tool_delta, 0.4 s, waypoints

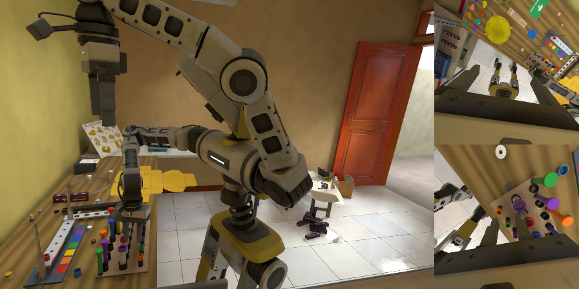R -263 569 740, -1 100 -2, -100 0 8, 35. L -212 81 456, 0 100 0, -56 0 83, 110. Base. Camera 693, 2 27 96, 100 -7 0

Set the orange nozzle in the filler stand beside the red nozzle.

R494476547500498500500 L500500500 B500500500
